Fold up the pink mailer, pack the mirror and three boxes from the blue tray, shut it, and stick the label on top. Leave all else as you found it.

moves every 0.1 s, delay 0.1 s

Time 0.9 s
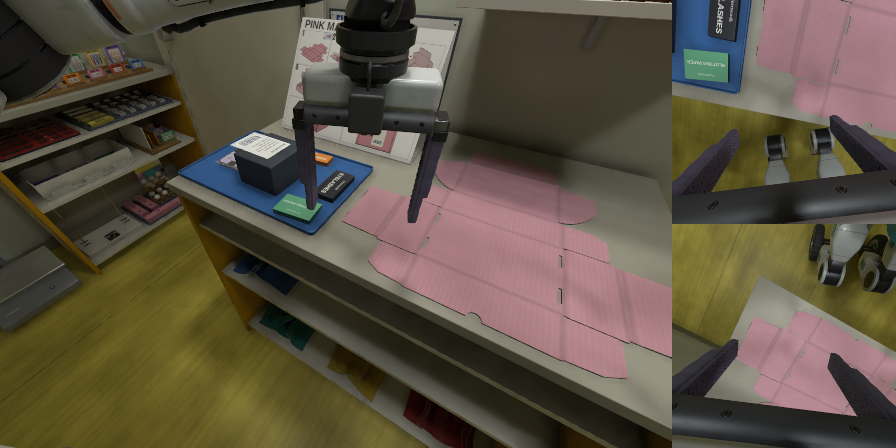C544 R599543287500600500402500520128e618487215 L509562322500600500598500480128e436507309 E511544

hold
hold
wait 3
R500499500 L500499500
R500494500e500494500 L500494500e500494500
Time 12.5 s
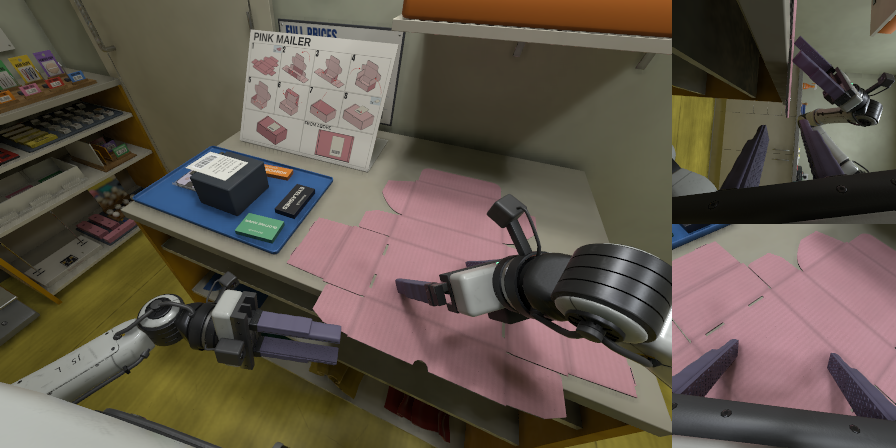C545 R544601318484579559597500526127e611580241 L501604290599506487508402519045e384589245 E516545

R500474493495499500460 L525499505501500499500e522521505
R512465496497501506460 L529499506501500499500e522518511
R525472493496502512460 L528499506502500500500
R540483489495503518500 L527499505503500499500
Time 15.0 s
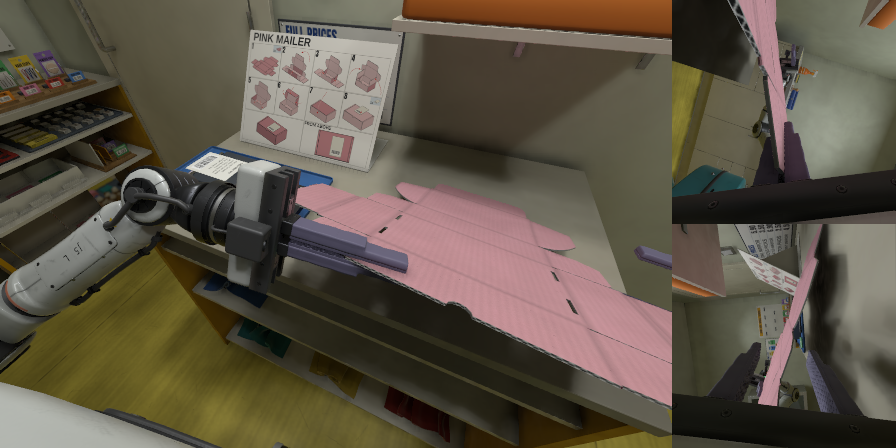C545 R601580305417500555488597480066e618583204 L517556290595513472523411538003e392581282 E516545

R474500515501495501500
R470500518501493501500
R470500519501493501500
R470500518501494501500
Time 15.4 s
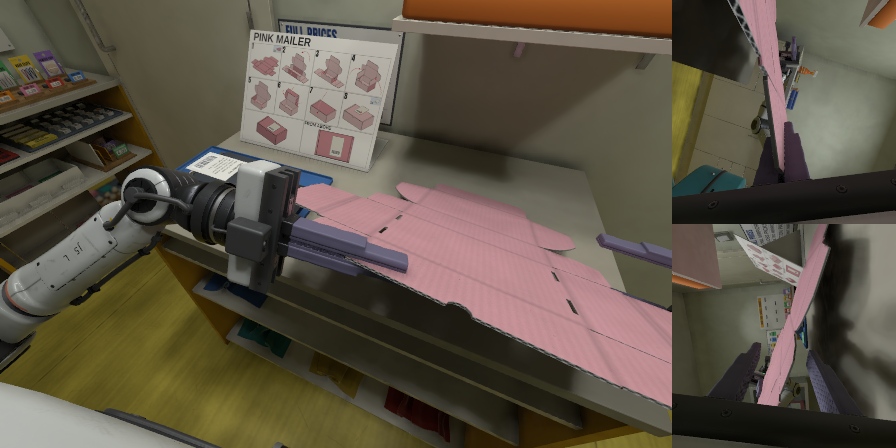C545 R590579312412498548488597481066e616585210 L517556290595513472523411538003e392581282 E516545

R470501518501494501500
R470500518500494502500
R472500517500494501460
R483500510501496500460
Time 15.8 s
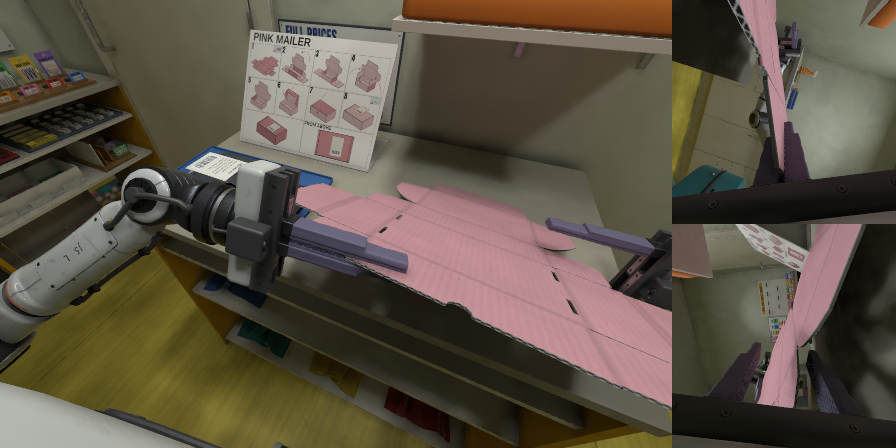C545 R576579320408496539487597480066e613587222 L517556290595513472523411538003e392581282 E516545

R495500503501499500460
R500500500500501500460
R501500500500501500464
R501500500500500500500
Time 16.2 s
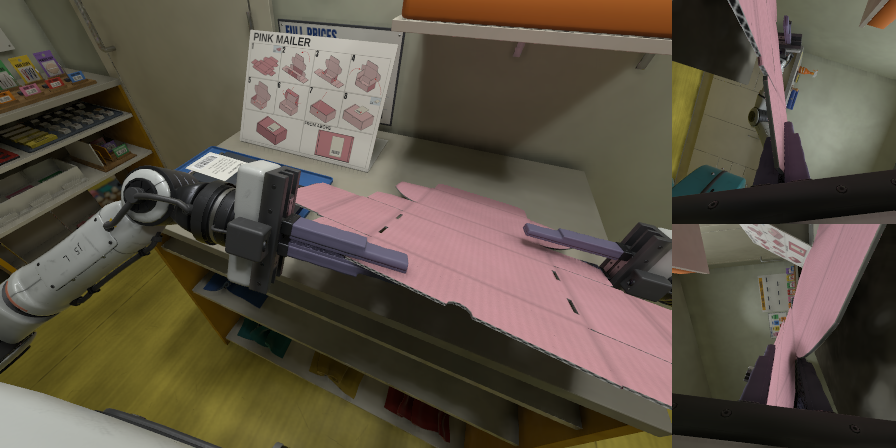C545 R573580322407496537488597481026e611588226 L517556290595513472523410538003e392581282 E516545

hold
hold
R500501500502500499500 L500500501499499499500
R502501505509499495500 L502506504495499502500
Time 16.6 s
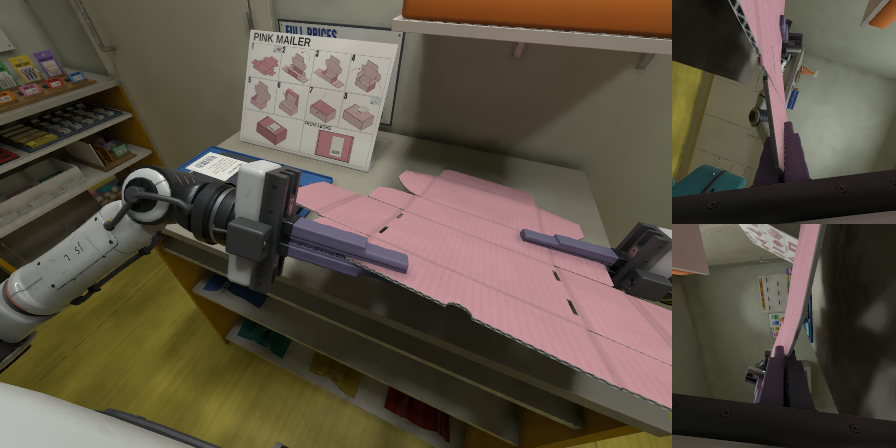C545 R574579322407496538487597480003e611588226 L517556290595513472524411538003e392581283 E516545

R503501510517499490500 L504511507490498505500
R503502511520498488500 L505513508487498507500
R502502510521498488500 L505514508486498507500
R502502509522498488500 L505515508487498507500
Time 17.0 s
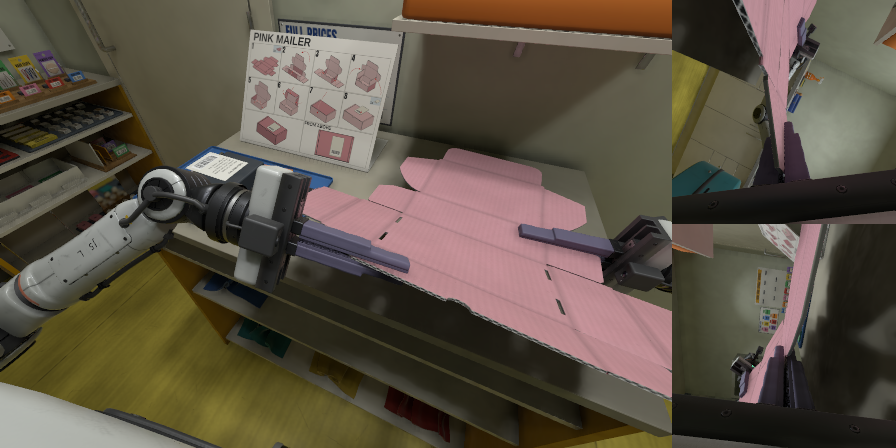C545 R575580326406501535502600503003e610586232 L519560293594517472530419551003e393581284 E516545

R501501508522499488500 L505515509486498508500
R500501507522499489500 L505515509486498508500
R500502507521498489500 L505515509487498507500
R499502506521498489500 L505516510487498507500
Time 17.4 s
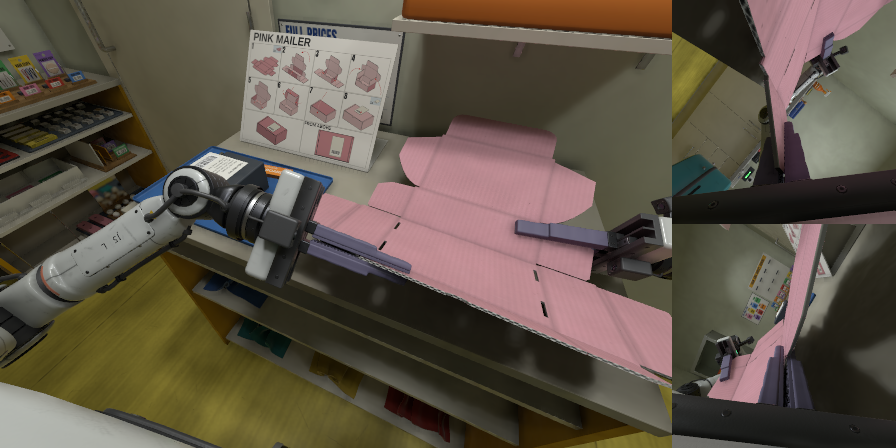C545 R575581329406507534519592535003e610584237 L521567297593522470537435566003e395581287 E516545

R499503505522499489500 L505516510486498508500
R498503504522498490500e495503504 L505516510487498507500
R498503504522498490500e495504504 L505516510487497507500
R497504503522498490500e496504500 L505516511486498507500
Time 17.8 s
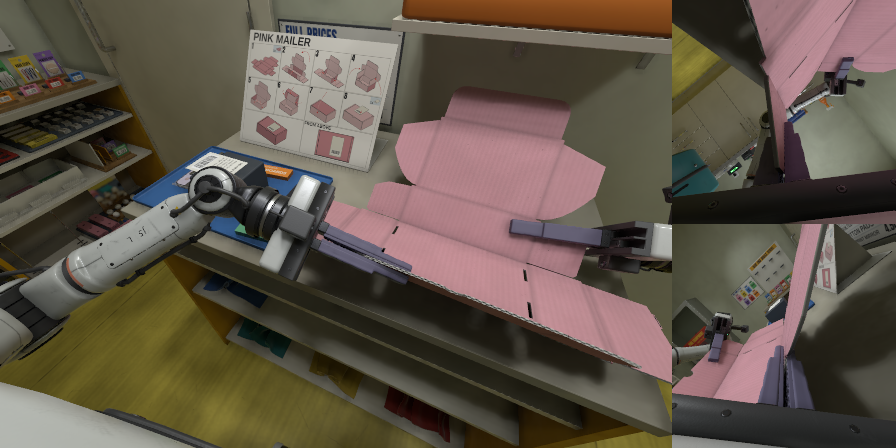C545 R575583332407512535532572562003e608584240 L523574301591526468541453578003e398581290 E516545

R498505502521499490500e497504498 L505516511487498507500
R497506501521498490500 L505517510487497506500
R496507500522498490500 L504518511487497506500
R497508500522498490500 L504518512487497506500
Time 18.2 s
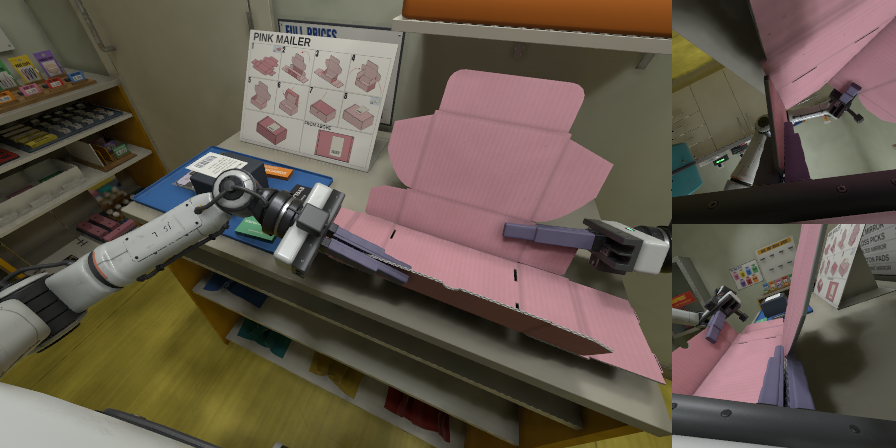C545 R574585333408516537540543581003e607585239 L526582306589528465542474587003e402582292 E516545

R497509500522498490500 L505517512487497506500
R497510499522498491500 L505518511486497506500
R497509499520498492500 L504517511487497506500
R498505500513499495500 L502511507492498503500
